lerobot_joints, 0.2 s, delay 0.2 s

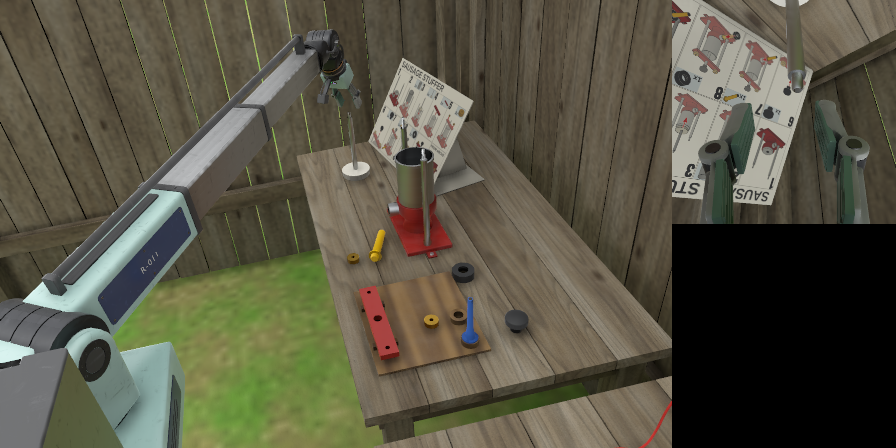R joints 32 93 281 281 -3 -67 6, 999 -595 247, 34 -27 -90, 61 80 0, 45. Torso joints 656. Base. Camera -569 -367 936, 82 -7 -57, -17 -98 -13
{"j1.pos": 31.5, "j2.pos": 93.0, "j3.pos": 281.3, "j4.pos": 281.3, "j5.pos": -2.9, "j6.pos": -67.4, "j7.pos": 6.2, "grip.pos": 47, "t1.pos": 656.4, "forward.pos": 0.0, "left.pos": 0.0, "turn_left.pos": 0.0}

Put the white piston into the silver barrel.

{"j1.pos": 31.4, "j2.pos": 89.8, "j3.pos": 290.5, "j4.pos": 290.5, "j5.pos": -1.1, "j6.pos": -64.7, "j7.pos": 3.1, "grip.pos": 47, "t1.pos": 656.4, "forward.pos": 0.0, "left.pos": 0.0, "turn_left.pos": 0.0}
